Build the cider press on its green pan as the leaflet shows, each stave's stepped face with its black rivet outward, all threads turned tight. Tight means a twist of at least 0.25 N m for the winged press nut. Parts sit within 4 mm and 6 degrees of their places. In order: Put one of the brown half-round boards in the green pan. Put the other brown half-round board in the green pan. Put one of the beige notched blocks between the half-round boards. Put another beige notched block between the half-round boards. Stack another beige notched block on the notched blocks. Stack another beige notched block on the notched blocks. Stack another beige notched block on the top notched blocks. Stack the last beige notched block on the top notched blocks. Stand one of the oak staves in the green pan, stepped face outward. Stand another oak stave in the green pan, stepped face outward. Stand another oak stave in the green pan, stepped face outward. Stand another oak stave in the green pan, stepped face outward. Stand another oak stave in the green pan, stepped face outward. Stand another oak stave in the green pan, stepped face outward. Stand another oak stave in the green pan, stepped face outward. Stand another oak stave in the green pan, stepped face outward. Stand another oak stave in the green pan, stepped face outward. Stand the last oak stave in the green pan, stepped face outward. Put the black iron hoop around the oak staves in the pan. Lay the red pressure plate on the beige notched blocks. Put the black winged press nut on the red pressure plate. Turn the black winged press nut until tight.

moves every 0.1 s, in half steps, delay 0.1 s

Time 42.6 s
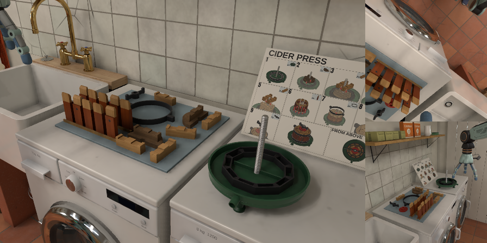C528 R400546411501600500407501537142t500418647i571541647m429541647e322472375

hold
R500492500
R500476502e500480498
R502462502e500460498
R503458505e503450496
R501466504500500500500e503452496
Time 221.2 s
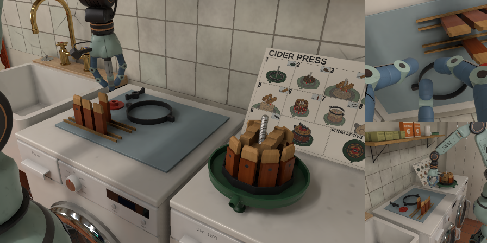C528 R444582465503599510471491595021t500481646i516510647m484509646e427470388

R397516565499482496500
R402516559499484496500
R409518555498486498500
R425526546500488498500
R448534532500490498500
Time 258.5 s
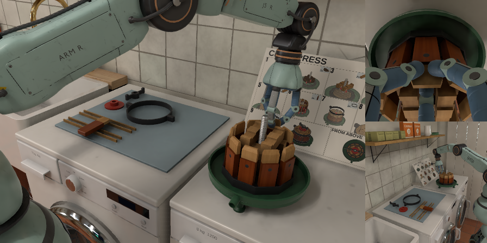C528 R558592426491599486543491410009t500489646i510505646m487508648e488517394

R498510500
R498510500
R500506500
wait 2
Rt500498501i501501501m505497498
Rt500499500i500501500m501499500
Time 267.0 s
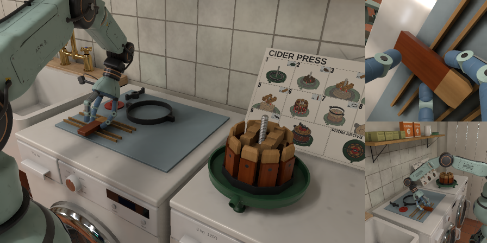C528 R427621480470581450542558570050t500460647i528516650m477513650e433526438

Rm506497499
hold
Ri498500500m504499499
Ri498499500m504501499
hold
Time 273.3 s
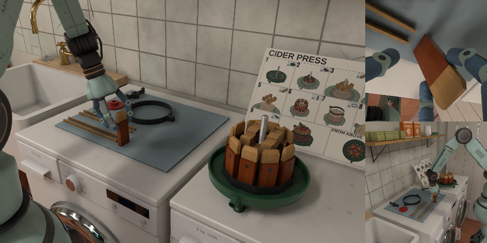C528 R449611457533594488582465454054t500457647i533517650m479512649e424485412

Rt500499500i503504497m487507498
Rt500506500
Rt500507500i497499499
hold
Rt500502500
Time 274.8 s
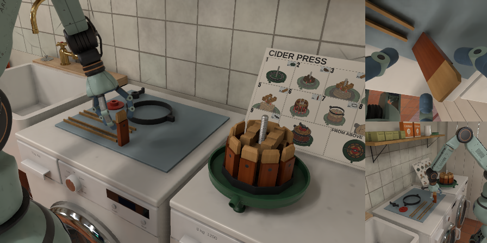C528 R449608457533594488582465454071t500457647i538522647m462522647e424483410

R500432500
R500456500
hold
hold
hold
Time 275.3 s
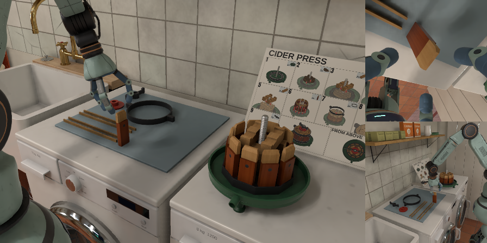C528 R449596457533594488582465454071t500457647i538522647m462522647e423478403

R506500499504502511500t500507500i494497500m506496500
R513498497511504525500t500512500i490494500m511494500
R518498493516506532500t500512500i489494500
R520498494517506534500t500512500i489494500m511494500
R517498495516506534500t500505500
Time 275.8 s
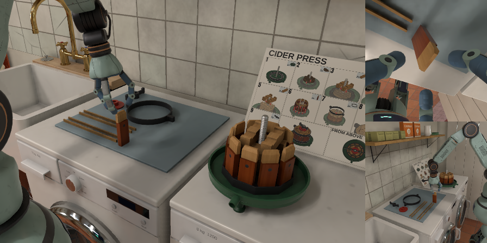C528 R451596457518598494584481450052t500467647i530517647m470517647e427476399

R517498497514506529500t500504499i495497499m505497499
R515498499511506525500t500504500i496498500m504498500
R511500498509504518500t500504499i496498499m504498499
R504500499504502509500t500507498i492495497m509495497
R500500500501500504500t500502499i498498499m502498499
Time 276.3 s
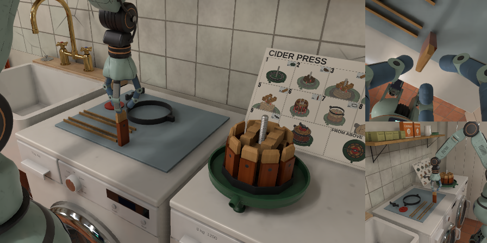C528 R455596456493600506583509445034t500476646i521513646m478513646e434475395

Rt500504499i494496498m506496498
Rt500499501i501500501m499500501
R500504498t500503499i495498498m505497498
R498520498t500498501i504502502m496502502
R498534500500502500500t500498501
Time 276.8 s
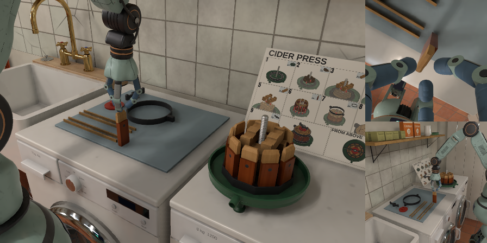C528 R455596456491599506583511445023t500479645i516509645m484509645e435475395

R500538502m495503502
R500532500
R500520500
hold
hold
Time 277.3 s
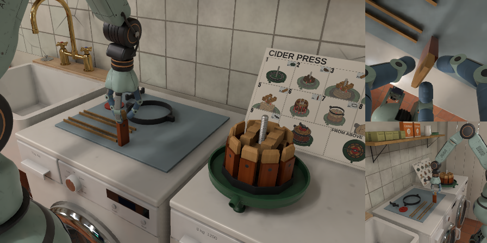C528 R454604456491599506583511445030t500477646i520511646m480511646e437478399

hold
Rt500505501i497499501m503498501
hold
hold
Rt500505500i497498500m503498500
Rt500506500i496498500m504498500
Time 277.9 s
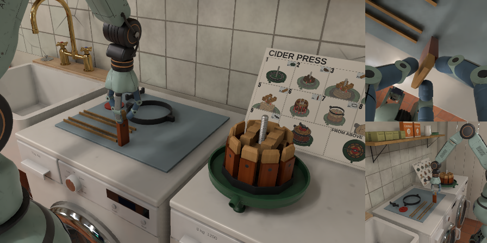C528 R454604456491599507583511445023t500482647i518510647m482510647e437478399

Rt500506499i496498500m504498500
Rt500507498i496498499m504498499
Rt500508498i495497499m505497499
Ri495495498m505496498
Ri496494498m505495498
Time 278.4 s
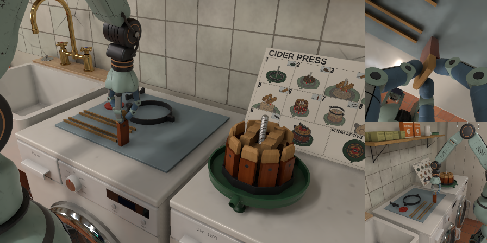C528 R454604456491599507583511445015t500488647i514509648m486509648e437478399

Ri495492497m505493497
Ri496491497m505492497
R500498500m504491497
R500486500
R500472500
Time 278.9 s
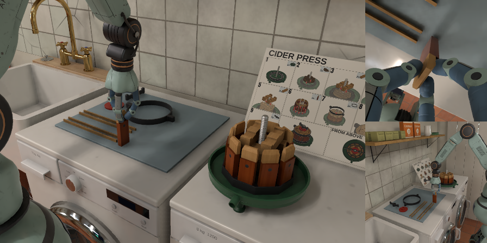C528 R454604456491599507583511445012t500487648i512507647m488508647e437478399

R500454500
R500438500
R500420500
R500406500
R500392502
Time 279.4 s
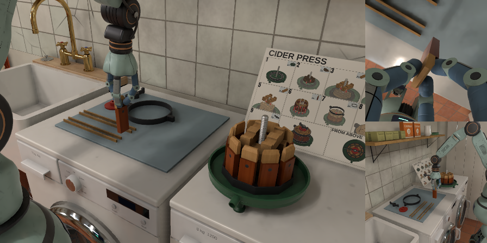C528 R454590456491599507583511445012t500486649i512507647m488507647e433473391

R500380502
R507382497
R520382492498498500500
R545396481498496500500
R570420469500494500500
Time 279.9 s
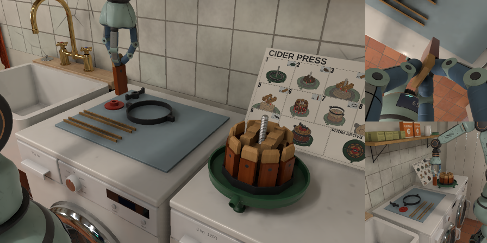C528 R456558455492599506583510445012t500486649i512507647m488507647e428466377

R594448460500492502500
R605474454498492500500
R612492452498490500500
R612498450500490500500
R610502451500492500500
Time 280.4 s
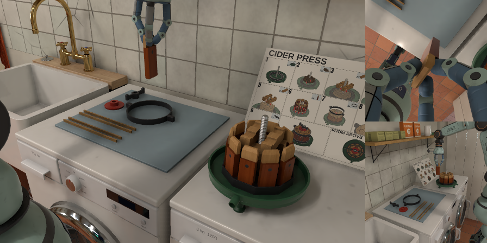C528 R481545443491599506587511451012t500486649i512507647m488507647e433466375

R610502451498492498500
R611502449498490498500
R612502450500490498500
R612502450500492498500
R612500450498492498500
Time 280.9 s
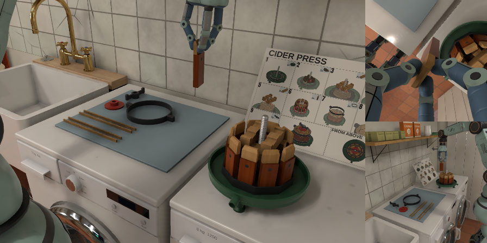C528 R511545429490599505591511459012t500486649i512507647m488507647e448471377

R612500450498490500500
R610502451500490500500
R612502450500490498500
R612506450500492498500
R606522452500492498500
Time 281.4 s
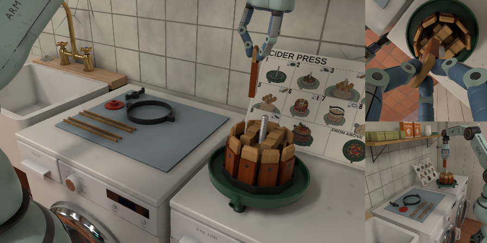C528 R542544415490599504594511467012t500486649i512507647m488507647e470484378

R601542453500492498500
R579570465498494500500
R554594476498496500500
R531608488500496498500
R511602494
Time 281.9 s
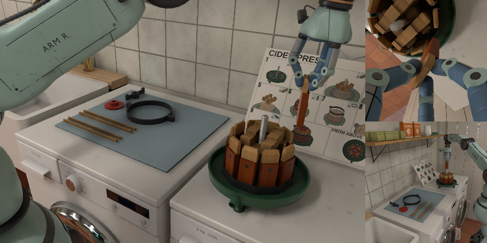C528 R566560404489599503596511473012t500486649i512507647m488507647e490507377

R500590498
R500576500
R500560502
R500544502
R498522500
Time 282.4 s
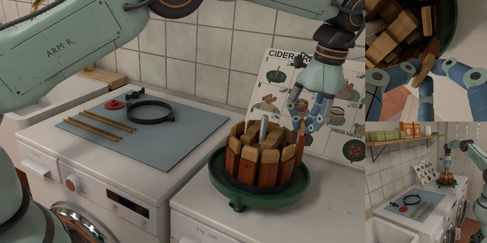C528 R568583403490599503596510474012t500486649i512507647m488507647e492509377

hold
hold
hold
hold
R500500500500500502500
R498502502501500504500
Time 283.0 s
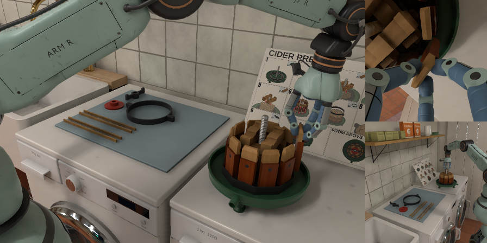C528 R567586403490599503596510474012t500486649i512507647m488507647e492510377

R496504501503500505500
R496502499503500505500
R496502499501500506500
R496502499501500506500
R498506500
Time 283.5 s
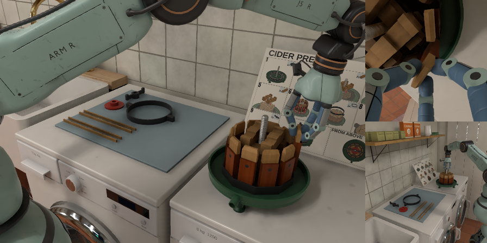C528 R566586403486599505596515474012t500486649i512507647m488507647e493512377

R498510500
R500512500
R500510502
R500510500
R500510500
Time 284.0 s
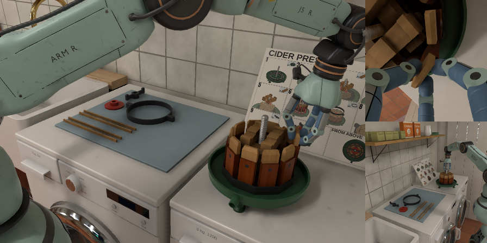C528 R566589404484599505595516474012t500486649i512507647m488507647e494513377

R500510500
R500510500
R500510500
R500512500
R500512500
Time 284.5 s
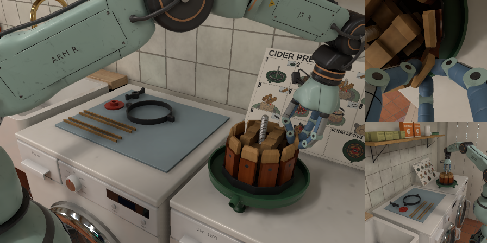C528 R566592403484599505595516474012t500486649i512507647m488507647e494514377

R500510500
R500506500
hold
hold
Rt500507497i500500499m500500499
Rt500503499i500500499m500500499
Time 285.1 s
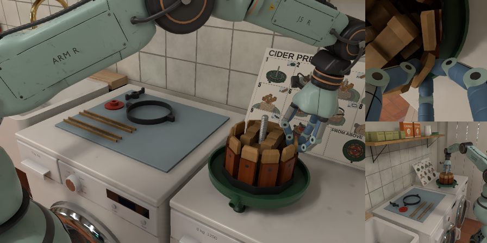C528 R566594404484599505595516475012t500486649i512507647m488507647e495515377

Rt500499500i501500500m499500500
Rt500496500i502500500m498500500
Rt500494500i504501500m496501500
Rt500493499i506502500m494502500
Rt500496499i503501500m497501500
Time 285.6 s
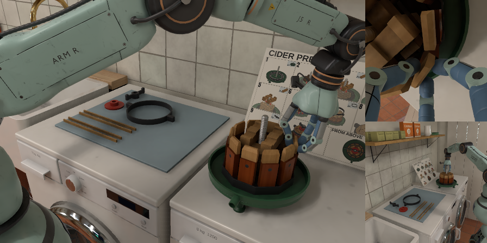C528 R566594403484599505595516474017t500483649i514508647m486508647e495515377

Rt500500499
Rt500502499i499500500
hold
R502500500
hold
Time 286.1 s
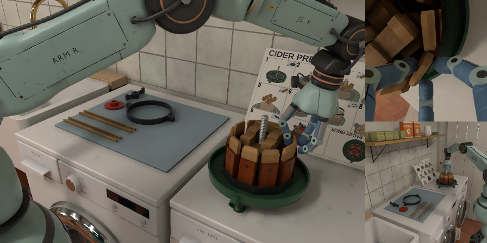C528 R566594404484599505595516474023t500481647i517510647m483510647e495515377

R502498498
R502484498
R500466500
R498446502
R495432503
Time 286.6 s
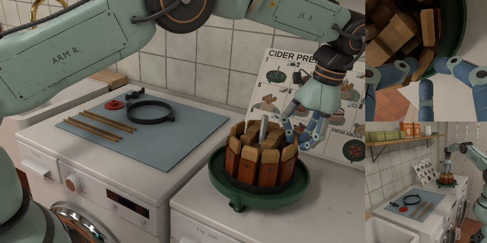C528 R567590403484599505595516474022t500481647i516510647m483510647e494514377

R484418517500504500500
R468416534498508500500
R445440558496514497500
R427476577496518497500
R417504587496518499500
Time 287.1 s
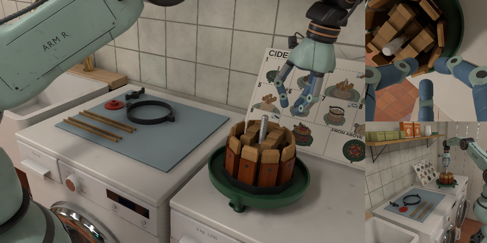C528 R560571411486599505594515468022t500481647i516510647m483510647e487503379

R417522587496518497500
R421530586496520497500
R419530587496520497500
R417532587496520497500
R419532585498520498500
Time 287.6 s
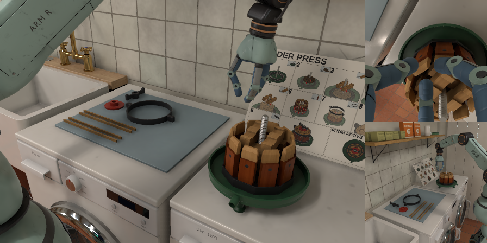C528 R537576435490599503587511451022t500481647i516510647m483510647e472493390

R419532585498520498500
R419532585498518498500
R419530585498518498500
R419532587499520496500
R419532585499520496500
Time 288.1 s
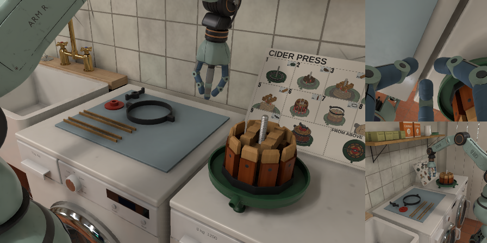C528 R515585459493600503577507436022t500481647i516510647m483510647e462492401

R419530585498520498500
R419532585498520498500
R421532586499518496500
R419532585499518496500
R420530583500520498500
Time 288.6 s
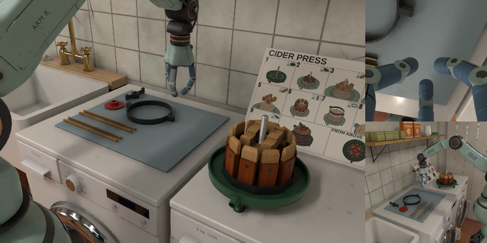C528 R495593481496600501565503424022t500481647i516510647m483510647e453499414

R421532584500520498500
R424532582501518496500
R437536569501514496500
R450540553500512498500
R471542531
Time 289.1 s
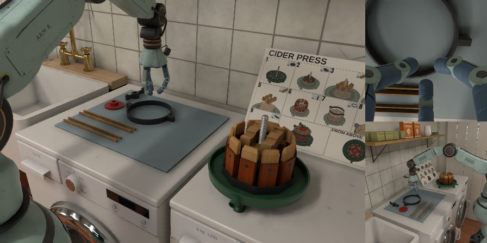C528 R473603505500600501549501413022t500481647i516510647m483510647e444512428

R487542514500504500500
R497528504
R500512502
hold
hold
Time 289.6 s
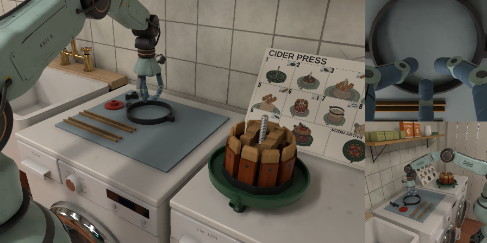C528 R469611510501600500546500411022t500481647i516510647m483510647e442519432

hold
Rt500491502i508504502m492505502
Rt500462505i533519505m468519505
Rt500432494i560534495m441534495
Rt500426482i567539483m434538483
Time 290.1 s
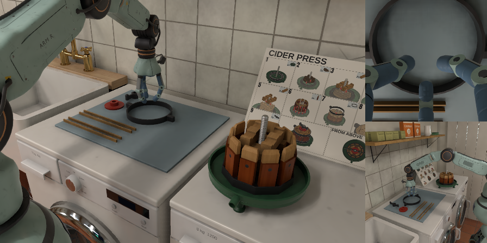C528 R469611510500600501546500411042t500470650i524514650m475514650e442519432

Rt500446477i552530476m447530476
Rt500471482
hold
hold
hold
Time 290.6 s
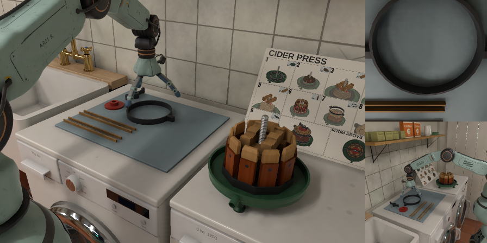C528 R469611510500600501546500411142t500397634i594554630m406554630e442519432

hold
hold
R502520498t500505504i495497503m505497504
R502542498
R502554500
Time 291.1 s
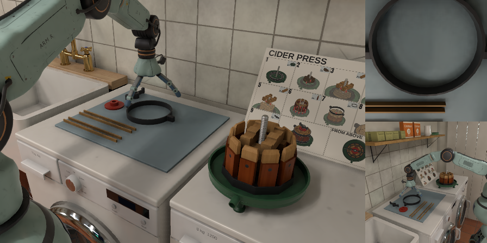C528 R469613510500600501546500411142t500392628i593554630m405555629e443520433

R502554500t500501501i498499502m503499502
R502544500t500502501i501501499
R500534500
R500516500
hold
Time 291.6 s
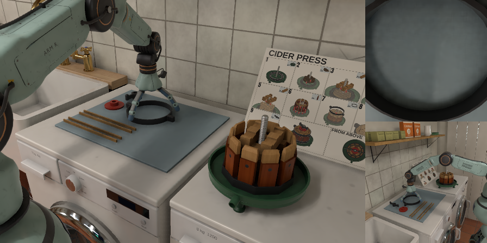C528 R469625510500600500546500411142t500396631i589551634m410552633e444527435

R500500500
hold
Rt500505504i495497504m504497503
Rt500511509i489493509m510494508
hold
Rt500510508i489493509m508496506
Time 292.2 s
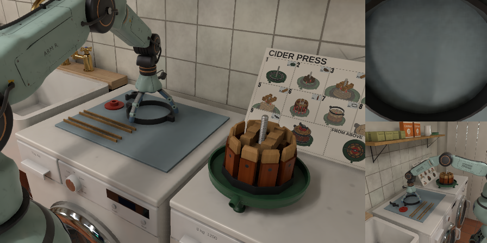C528 R469626510500600501546500411142t500404638i583548638m415549637e444527435

Rt500508505i495497503m512493508
Rt500508503i487492506m514492507
Rt500518506i472484509m528483510
Rt500528508i459476510m540476510
Rm539477510
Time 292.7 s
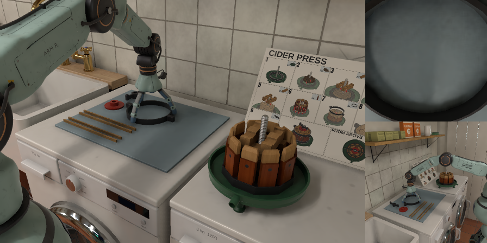C528 R469626510500600500546500411142t500408640i578545641m421546641e444527435

Ri462478509
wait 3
R498486500
R500468498
R513452486
R527444467
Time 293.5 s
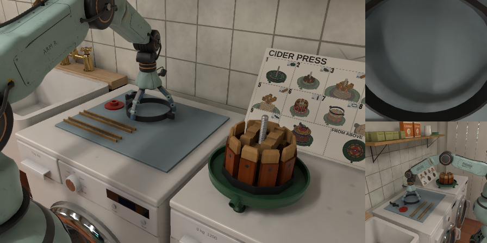C528 R469622509501600501546500411142t500408640i578544642m421545641e443525434

R542446445
R556448428
R564450417
R569446414t500528508i463478509m537478509
R569446412
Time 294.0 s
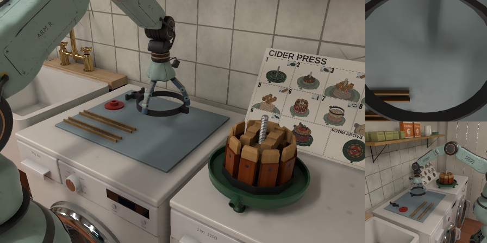C528 R481610494501600501546501411142t500408640i578544642m421545641e449507424

R569448412
R567448412
R569446412
R569448414500502500500m536477510
R571448413
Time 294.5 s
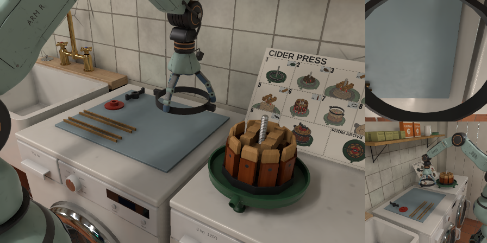C528 R502594467500600501546501411142t500408640i578544642m422545641e455492407

R569448412
R567448414
R567448414
R567448414
R569448414
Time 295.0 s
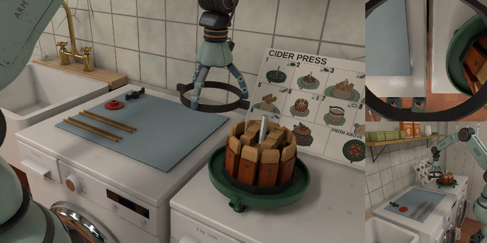C528 R521581442500600502545501411142t500408640i578544642m421545641e459484392

R569448414t500529509m535477510
R569452414
R569460414
R566490416
R558524426498502500500i464478509
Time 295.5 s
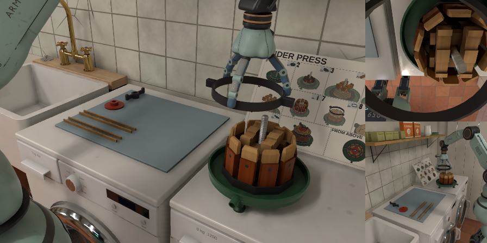C528 R539569418501600501545501411142t500408640i577544642m421545641e464482381

R538552453
R519566475
R504558493
R500544498
R498524500
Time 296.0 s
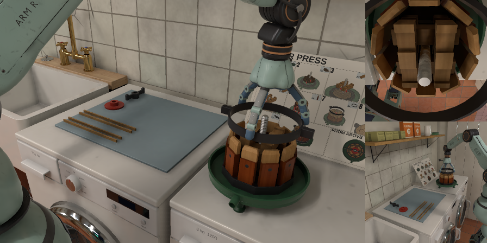C528 R547583409500600500545500411142t500408640i578544642m421545641e472487379

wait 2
Rt501530509i465477509m534477510
hold
R500500500
R500504498500502498500
R500508498
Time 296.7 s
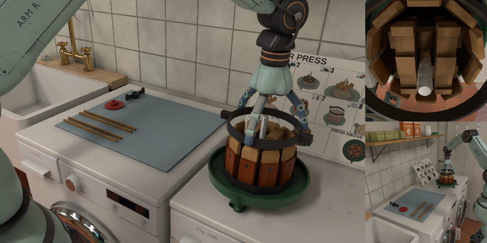C528 R547586409501600500545500411142t500408640i578544642m421545641e473488379

R500508500
R498510500
R498508500
R500508500t501531510m533477510
R500508500
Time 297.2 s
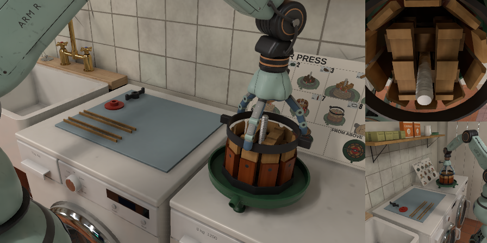C528 R547589409501600500544500410142t500408640i578544642m421545641e474489380

R500508500
R500508500
R500508500
R498508500
R498510500
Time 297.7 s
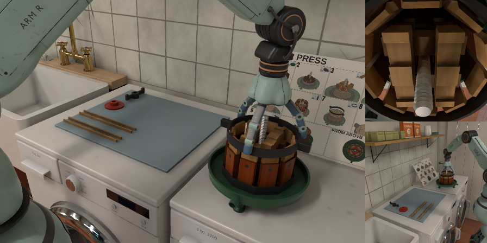C528 R547591409502600501544500410142t500408640i578544642m421544641e475490380

R500510500
R500510500t501532509i466477509
R498510502
R498510502
R500512500
